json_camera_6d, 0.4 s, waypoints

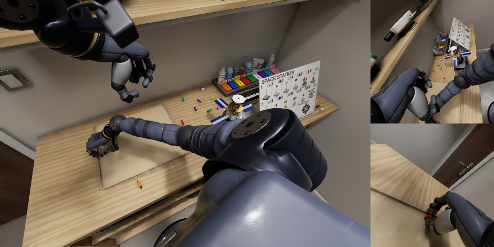R -408 144 735, -20 65 74, -95 7 -32, 18, tips 15 30 125, 24 62 126, 6 63 126, -10 40 66, -21 39 60. L -97 -68 334, 0 62 78, -42 71 -57, 10, tips 18 -29 106, 18 -65 108, 7 -43 74, -10 -40 66, -21 -40 59. Base. Head -51 51. Camera 695, 0 -63 -78
{"right": {"position": [-0.408, 0.144, 0.735], "rotation": [0.256, 0.760, -0.597, -0.945, 0.067, -0.319], "gripper": 0.018, "thumb": [0.015, 0.030, 0.125], "index": [0.024, 0.062, 0.126], "middle": [0.006, 0.063, 0.126], "ring": [-0.010, 0.040, 0.066], "little": [-0.021, 0.039, 0.060]}, "left": {"position": [-0.097, -0.068, 0.334], "rotation": [0.907, 0.326, -0.265, -0.420, 0.710, -0.566], "gripper": 0.010, "thumb": [0.018, -0.029, 0.106], "index": [0.018, -0.065, 0.108], "middle": [0.007, -0.043, 0.074], "ring": [-0.010, -0.040, 0.066], "little": [-0.021, -0.040, 0.059]}, "base": [0.000, 0.000, 0.000], "head": [-0.887, 0.894]}

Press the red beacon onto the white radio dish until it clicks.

{"right": {"position": [-0.408, 0.147, 0.739], "rotation": [0.255, 0.761, -0.597, -0.945, 0.067, -0.319], "gripper": 0.002, "thumb": [0.015, 0.038, 0.125], "index": [0.024, 0.053, 0.126], "middle": [0.006, 0.054, 0.126], "ring": [-0.011, 0.040, 0.066], "little": [-0.021, 0.039, 0.060]}, "left": {"position": [-0.097, -0.068, 0.334], "rotation": [0.909, 0.325, -0.260, -0.416, 0.709, -0.570], "gripper": 0.011, "thumb": [0.018, -0.029, 0.106], "index": [0.018, -0.065, 0.108], "middle": [0.007, -0.044, 0.073], "ring": [-0.010, -0.040, 0.065], "little": [-0.021, -0.040, 0.058]}, "base": [0.000, 0.000, 0.000], "head": [-0.887, 0.894]}
